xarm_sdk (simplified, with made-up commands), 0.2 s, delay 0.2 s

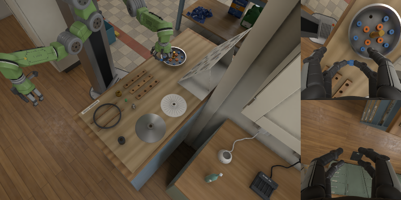R -2 -639 1002, 0 -14 -99, 100 -3 0, 36, tips 18 -26 146, 18 26 147, -18 26 147, -18 -26 147. L 481 -53 964, -6 19 -98, 97 26 -1, 102, tips 18 49 152, 18 -69 148, -18 -17 145, -18 14 144. Base. Camera 725 -828 1835, -18 46 -87, 92 40 2
right.set_servo_cartesian([-2.4, -639.3, 1001.7, 179.8, 8.3, 88.4])
right.set_gripper_position(244)
right.move_thumb(18.4, -26.3, 146.4)
right.move_index(18.4, 25.9, 146.8)
right.move_middle(-18.4, 25.9, 146.8)
right.move_ring(-18.4, -25.9, 146.8)
left.set_servo_cartesian([481.2, -52.6, 964.1, -179.3, -11.3, 104.7])
left.set_gripper_position(691)
left.move_thumb(18.2, 49.5, 152.1)
left.move_index(18.4, -69.0, 147.8)
left.move_middle(-18.4, -17.0, 144.9)
left.move_ring(-18.4, 14.0, 144.3)
base.move(0.0, 0.0, 0.0)

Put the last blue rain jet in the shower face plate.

right.set_servo_cartesian([-2.4, -639.3, 1001.6, 179.7, 8.2, 88.4])
right.set_gripper_position(243)
right.move_thumb(18.4, -26.8, 146.4)
right.move_index(18.4, 25.6, 147.0)
right.move_middle(-18.4, 25.6, 147.0)
right.move_ring(-18.4, -25.6, 147.0)
left.set_servo_cartesian([517.9, -116.0, 925.7, -179.9, -13.7, 100.3])
left.set_gripper_position(690)
left.move_index(18.4, -68.7, 147.9)
left.move_middle(-18.4, -9.6, 142.3)
left.move_ring(-18.4, 6.3, 141.4)
base.move(0.1, 0.1, 0.0)
